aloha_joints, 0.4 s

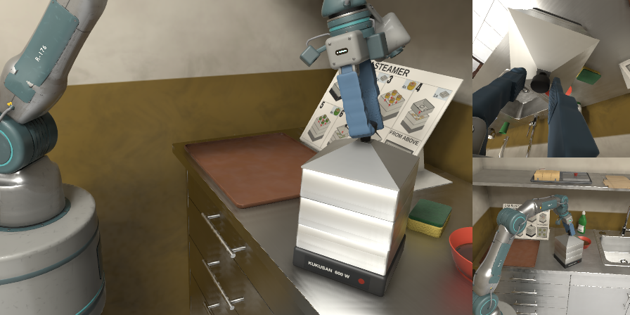R joints 37 29 68 -7 64 22, 564 -440 248, 19 -28 -94, 84 54 1, 42. Torso joints 141. Camera 84 -932 446, 41 83 -37, 90 -43 2
[0.653, 0.508, 1.191, -0.116, 1.118, 0.387, 0.47, 0.141]

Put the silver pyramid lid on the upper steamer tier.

[0.638, 0.433, 1.213, -0.118, 1.172, 0.396, 0.47, 0.141]
